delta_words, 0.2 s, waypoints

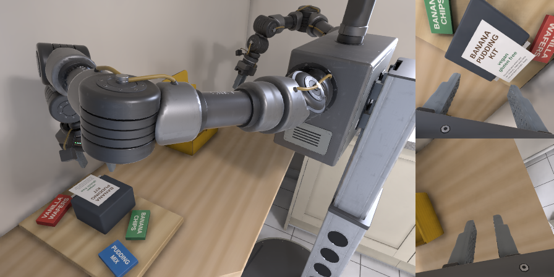R 154 467 1170, -36 93 -3, 62 26 74, 26. L -279 438 529, 3 98 20, -99 0 16, 69. Base. Camera 1517, 1 55 83, 100 -3 0

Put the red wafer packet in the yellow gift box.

R right 1 up 1 near 1 tipaway 0 L right 1 up 1 near 1 tipaway 0 B500500500
